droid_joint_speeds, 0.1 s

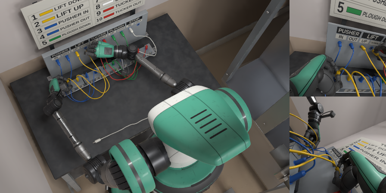R joints 42 -2 -22 48 110 -42 -127, 658 80 146, 68 56 -48, -4 68 73, 2, tips 19 34 107, 19 57 108, 6 45 63, -10 43 56, -22 42 51. L joints 19 15 5 83 50 -55 16, 594 219 77, 19 -72 -67, -97 -26 0, 2, tips 17 -34 107, 18 -58 108, 7 -45 62, -10 -43 55, -22 -42 51. Torso joints 359. Base. Camera -141 326 1492, 31 -26 -91, -51 -86 7

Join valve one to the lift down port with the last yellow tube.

[0.13, 0.14, -0.36, -0.12, 0.50, 0.11, -0.16, 1.00, 0.000, 0.000, 0.000, 0.000, 0.000, 0.000, 0.000, 0.000, 0.000, 0.000, 0.000, 0.000, 0.000, 0.000, 0.000, 0.01, -0.01, 0.00, -0.05, 0.01, 0.03, -0.04, 1.00, 0.000, 0.000, 0.000, 0.000, 0.000, 0.000, 0.000, 0.000, 0.000, 0.000, 0.000, 0.000, 0.000, 0.000, 0.000, 0.004, 0.000, 0.000, 0.00]
